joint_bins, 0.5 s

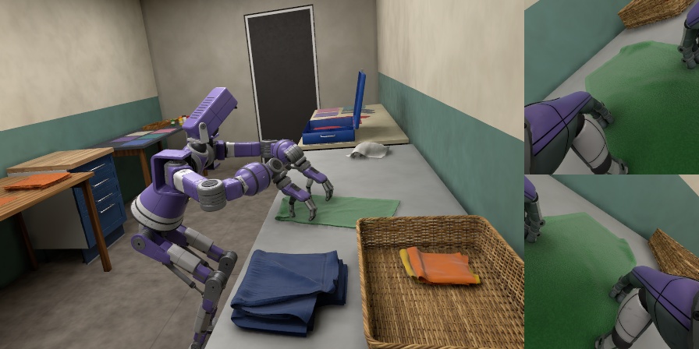R joints 120 49 -82 108 -130 83 -105, 601 -193 17, 0 0 -100, 96 -27 0, 64, tips 15 7 124, 21 86 125, 4 86 125, -13 87 122. L joints 120 22 -81 85 55 -70 51, 653 -1 17, 1 0 -100, -97 26 -1, 64, tips 15 -7 124, 21 -86 125, 4 -86 125, -12 -87 121. Torso joints 252. Base. Camera 789 -1558 608, -23 93 -28, 97 20 -12

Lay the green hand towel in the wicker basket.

128 128 128 128 128 128 128 133 128 138 128 127 123 128 128 125 128 128 123 128 127 128 128 128 127 129 128 132 129 118 128 128 134 128 128 131 128 128 133 128 128 128 128 128
